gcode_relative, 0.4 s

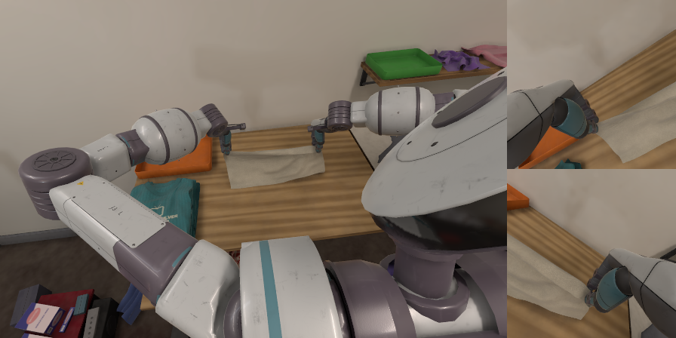R 796 -79 931, 0 -1 -100, 100 3 0, 0, tips 21 45 153, 30 62 155, 6 59 152. L 804 300 960, 0 0 -100, -100 -2 0, 0, tips 22 -49 154, 31 -65 156, 7 -59 153. Base. Camera -30 212 1660, 71 -1 -71, -8 -99 -6

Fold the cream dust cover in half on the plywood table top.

T1 G91 G1 X21.8 Y0.6 Z-19.0
T2 G91 G1 X25.2 Y0.6 Z-24.0
